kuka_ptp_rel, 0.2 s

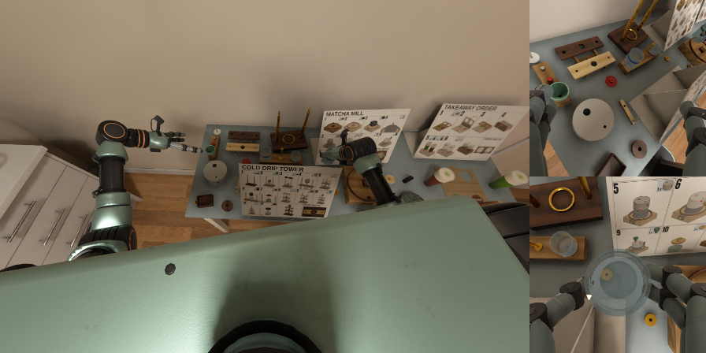R joints -8 27 106 20 -69 106, 486 -375 213, 46 -7 -88, -14 -99 0, 50, tips 0 -34 145, 12 34 146, -12 33 146. L joints 20 21 83 66 -86 46, 575 217 315, 26 -70 -67, -75 -58 31, 126, tips 0 75 145, 12 -74 147, -12 -74 147. Torso joints 932. Base. Camera 114 -10 891, 42 -7 -90, -16 -99 0

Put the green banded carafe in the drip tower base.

R: PTP_REL {A1 0.25, A2 -2.06, A3 0.78, A4 -2.23, A5 -1.28, A6 0.60}
R: GRIP(35.5)
L: PTP_REL {A1 -0.06, A2 -0.02, A3 0.15, A4 -0.04, A5 0.00, A6 0.08}
